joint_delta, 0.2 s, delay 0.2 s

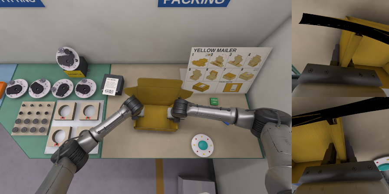R joints 35 44 -81 103 44 -71 78, 364 -208 35, 0 0 -100, -25 -97 0, 28. L joints 32 11 -68 80 34 -84 46, 423 5 30, 0 0 -100, -25 -97 0, 9. Torso joints 511. Base. Head -11 69. Camera 215 -11 834, 36 -7 -93, -20 -98 0

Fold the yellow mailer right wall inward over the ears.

R500510502507504501494473 L500500500500500501501491 B500500500 E499500
